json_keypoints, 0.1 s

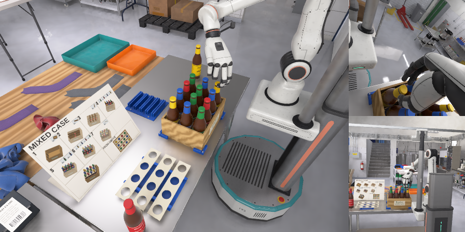R 354 201 253, -1 2 -100, -71 71 2, 40, tips 21 36 177, 34 97 178, 9 97 178, -14 58 92, -30 56 83. Base. Camera 137 1034 859, 34 -61 -71, -88 -48 0
{"arm": {"points": [354.4, 198.4, 373.2, 374.7, 179.4, 252.7, 332.3, 221.8, 253.7], "thumb": [21.1, 35.8, 176.6], "index": [34.1, 97.3, 177.9], "middle": [8.6, 97.0, 177.9], "ring": [-14.1, 58.0, 92.3], "little": [-30.4, 56.3, 82.6]}, "base": [0.0, 0.0, 0.000]}

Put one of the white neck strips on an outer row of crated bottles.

{"arm": {"points": [354.8, 198.1, 396.7, 375.1, 178.2, 276.1, 331.7, 221.8, 277.3], "thumb": [21.2, 34.9, 176.5], "index": [34.1, 98.1, 177.9], "middle": [8.5, 97.9, 177.9], "ring": [-14.1, 57.0, 93.5], "little": [-30.0, 56.5, 83.3]}, "base": [0.0, -0.1, 0.000]}
